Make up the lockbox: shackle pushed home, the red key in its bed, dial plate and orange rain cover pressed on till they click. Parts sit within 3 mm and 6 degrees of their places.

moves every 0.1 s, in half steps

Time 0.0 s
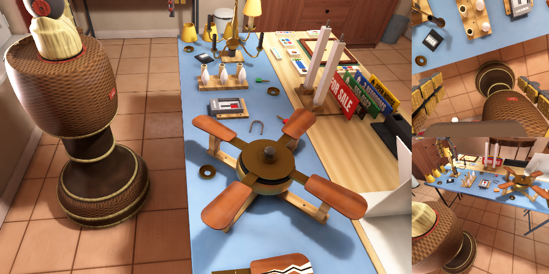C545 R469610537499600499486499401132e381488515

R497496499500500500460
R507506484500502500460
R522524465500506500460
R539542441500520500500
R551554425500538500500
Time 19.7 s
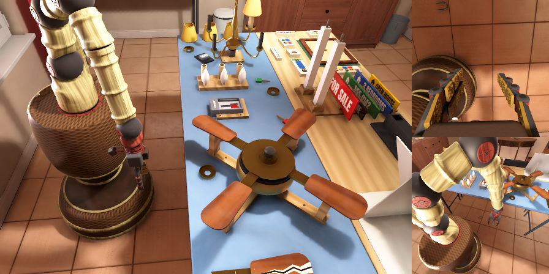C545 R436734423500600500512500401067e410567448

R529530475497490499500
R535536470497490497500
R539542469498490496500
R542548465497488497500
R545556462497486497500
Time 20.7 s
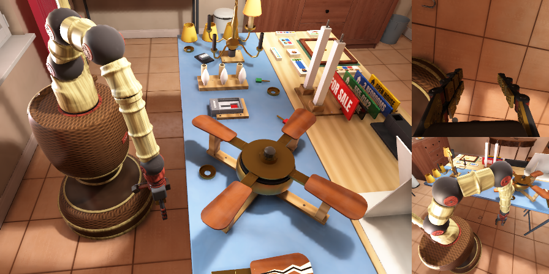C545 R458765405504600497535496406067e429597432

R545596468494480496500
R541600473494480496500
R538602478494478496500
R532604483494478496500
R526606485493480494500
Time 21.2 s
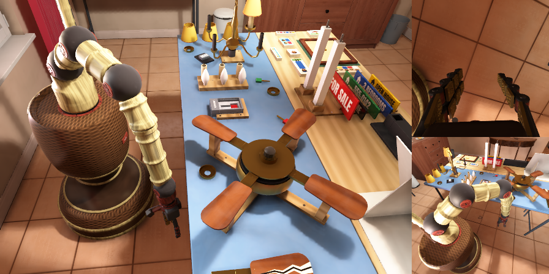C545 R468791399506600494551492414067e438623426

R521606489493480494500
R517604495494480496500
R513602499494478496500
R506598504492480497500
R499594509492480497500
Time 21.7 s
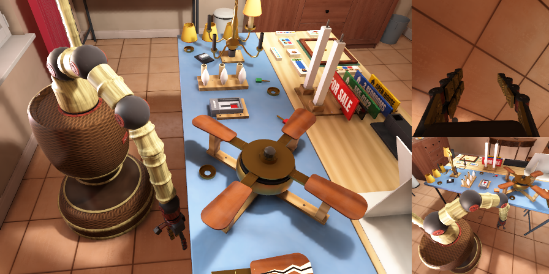C545 R472818397510599492565487425067e441650425

R496588512494482496500e466608538
R495582513494482496500e419626576
R490574517494482496500
R487570521493482499500
R487566521495484498500
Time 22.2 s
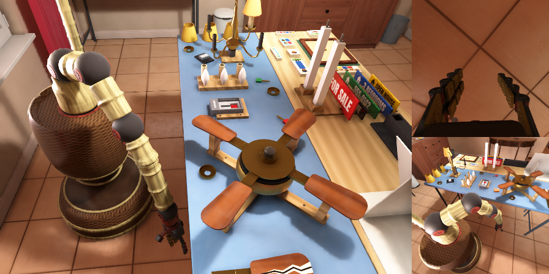C545 R470840401513599489576483437067e430675436

R488554518495486498500e466572533
R483548518495488498500
R483540518495490498500e462558533
R488534513497492497500
R486528514497492499500e478538520
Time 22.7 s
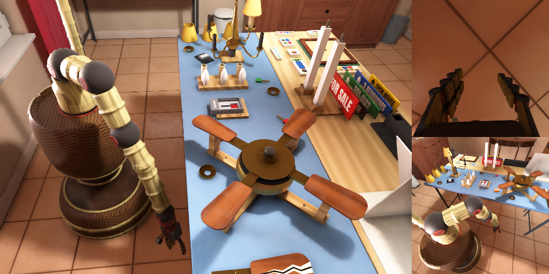C545 R467853405515598487582481446067e423689442

R491518510497494499500
R491512510498496501500
R494508507500496500500e490516508
hold
hold
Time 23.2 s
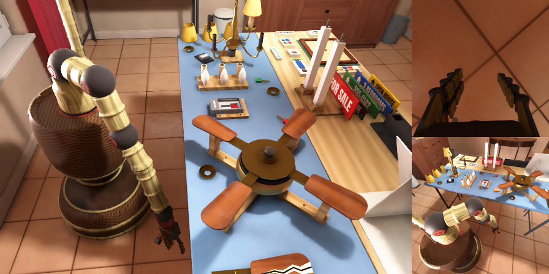C545 R465857407516598487584480449067e421694445

hold
hold
R518502517497494499500
R538506534497488499500
R556512557497484497500
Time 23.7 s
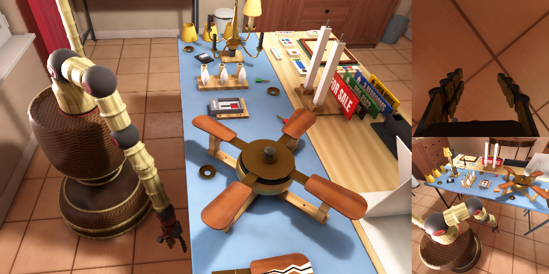C545 R469858410516598487586479453067e423695447

R567512570498482496500
R574516586498478496500
R577514594498476494500
R572514602498474494500
R570512603498474494500
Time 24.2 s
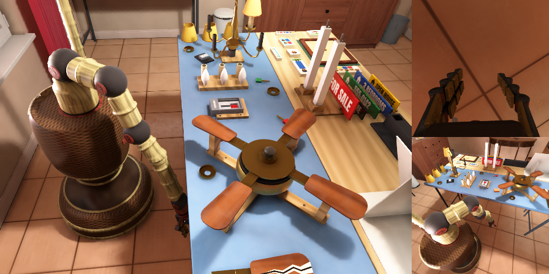C545 R487862430522597488592476470067e431701459

R566510609500474496500
R561510613500474496500
R556506615500474494500
R550506618500476494500
R545506620500476496500
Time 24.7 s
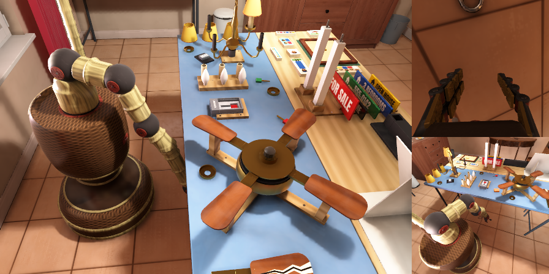C545 R502865457527596492596472491067e437705475

R541504621500474496500
R534504625500474496500
R529502622500476496500
R522500612500480496500
R514498598500482496500
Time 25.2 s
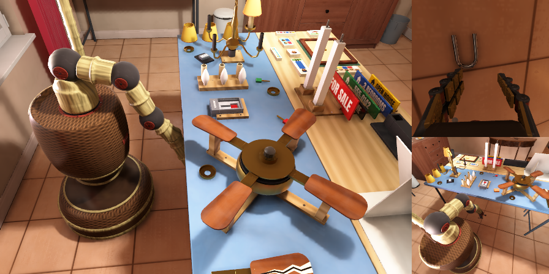C545 R511867486531595498595469511067e439709490

R508498579503486497500
R503498559503488497500
R503496533
hold
R502496504500500500500
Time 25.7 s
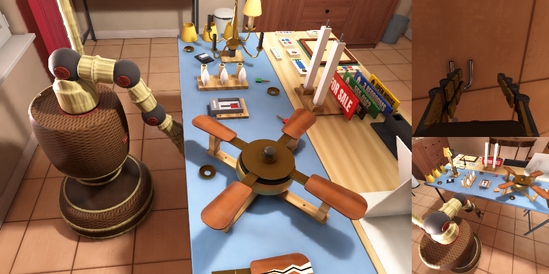C545 R513867498533594501593467518067e441709496

Re536488503
Re536486503
Re538486502
Re538486502
Re538486502
R500494500
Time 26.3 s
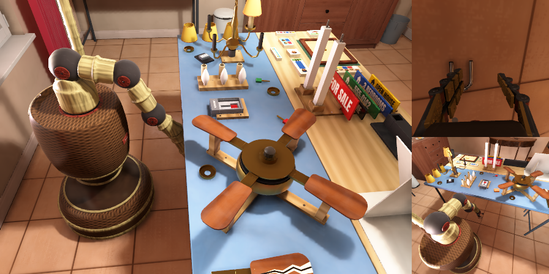C545 R513867499533594501593467518067e441709496

Re539484501
Re539484501
Re539486501
Re539486501
Re539486501
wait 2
R508508493503506501500
R515520485503512503500
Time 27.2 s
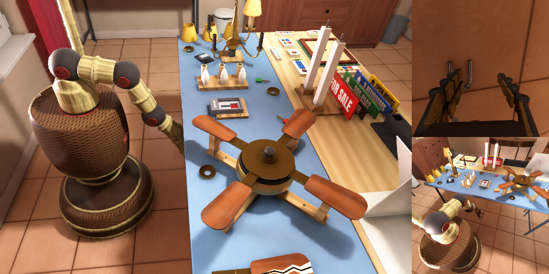C545 R513868498533594501593468517067e441710496

R514528486
R506526493
R499522498
R500518500
R500512500
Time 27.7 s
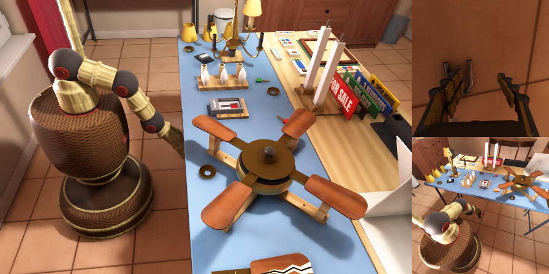C545 R515876496531595501594469513067e438720495

R497508499
R491502499501502502500
R481502497502502504500
R468502496500500506500
R461500494499500507500
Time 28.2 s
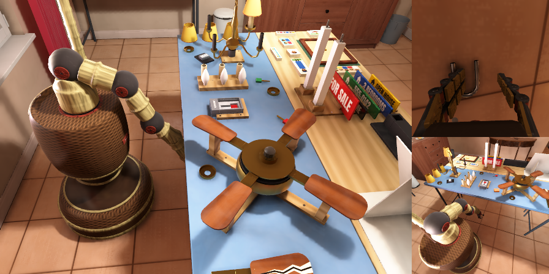C545 R511877496528596501595472512067e438721494

R456500494499500509500
R449502493499500509500
R445502492500500511500e522476495
R442502491500500511500e523476497
R445500492500500511500
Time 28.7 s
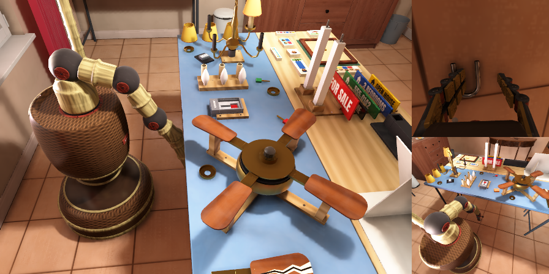C545 R499878494520598500597480512066e442714494

R445502492500500511500
R458500493499498509500
R464502495
R477500496500500504500
R484498498
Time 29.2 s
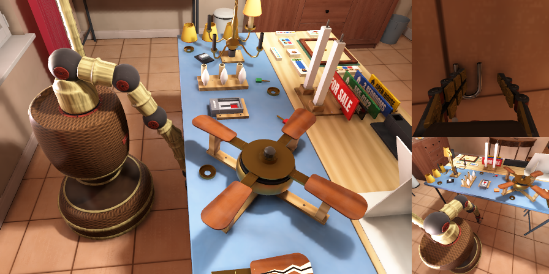C545 R490878493514599500598486513066e442712493

R493490499
R500482500499500503500
R506476500499500509500
R501476497502500514500
R479484480501500517500
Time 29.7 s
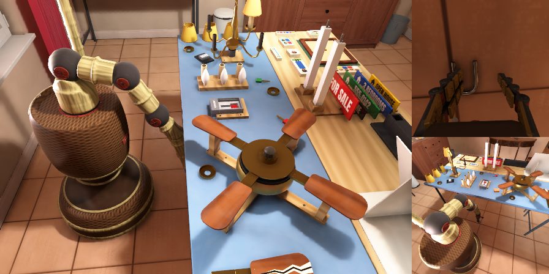C545 R489875492507600500599493513067e445708493

R458492465501500517500
R466496469501500513500
hold
hold
hold
